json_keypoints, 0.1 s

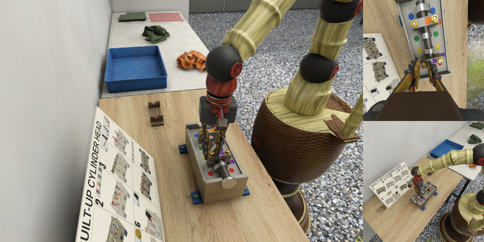R 525 249 160, 0 0 -100, -99 17 0, 21. Base. Camera 713 703 659, -16 -76 -63, -98 19 1
{"arm": {"points": [525.4, 249.0, 280.4, 545.3, 245.3, 160.4, 505.0, 252.3, 160.5]}, "base": [0.0, 0.0, 0.000]}

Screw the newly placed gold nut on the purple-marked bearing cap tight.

{"arm": {"points": [525.0, 248.9, 280.6, 544.1, 255.0, 160.6, 505.4, 241.9, 160.7]}}
